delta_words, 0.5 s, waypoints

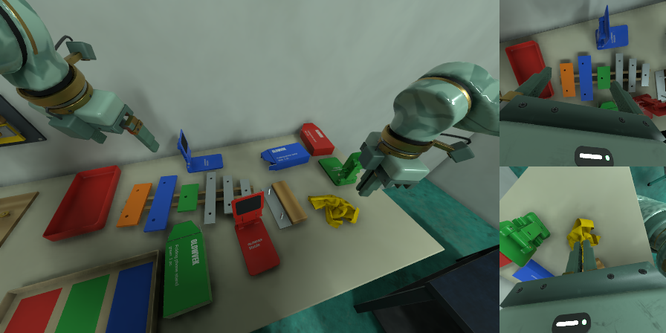R 264 309 235, -1 100 0, -6 0 -100, 5. L -262 211 286, -2 93 37, 99 8 -15, 110. Base. Camera 1238, 0 71 71, 100 0 0

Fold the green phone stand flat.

R right 36 up 78 away 84 ccw 13 tipright 1 close 5 L right 0 B500500500
